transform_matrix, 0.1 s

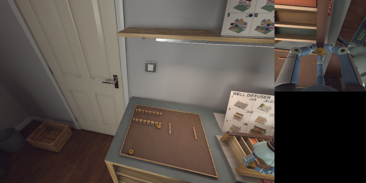R 376 -251 990, 0 0 -100, -93 36 0, 22, tips 0 -18 146, 16 10 146, -17 9 146. Base. Camera 54 229 1574, 78 18 -60, 22 -98 0
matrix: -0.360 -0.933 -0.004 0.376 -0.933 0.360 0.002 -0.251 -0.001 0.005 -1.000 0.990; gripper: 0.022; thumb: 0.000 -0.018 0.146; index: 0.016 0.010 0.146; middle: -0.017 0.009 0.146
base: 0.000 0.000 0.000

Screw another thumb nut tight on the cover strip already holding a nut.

matrix: -0.356 -0.934 -0.004 0.376 -0.934 0.356 0.003 -0.251 -0.001 0.004 -1.000 0.989; gripper: 0.007; thumb: 0.000 -0.014 0.144; index: 0.010 0.007 0.144; middle: -0.012 0.006 0.144
